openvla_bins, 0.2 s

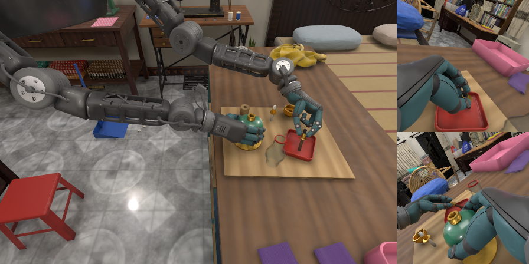R 161 -23 672, 69 -9 72, 64 52 -56, 74, tips 16 1 124, 21 90 126, 4 90 125, -12 84 122. L 327 1 666, -25 96 -13, -95 -21 25, 8, tips 15 -33 124, 24 -58 125, 6 -56 125, -10 -43 56. Base. Camera 541, -2 -71 -70

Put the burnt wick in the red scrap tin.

128 128 128 128 128 128 155 128 128 128 128 128 128 128 128 128 128 128 128 129 116 122 130 131 130 109 128 138 128 128 117 128 128 115 128 128 130 133 128 128 128
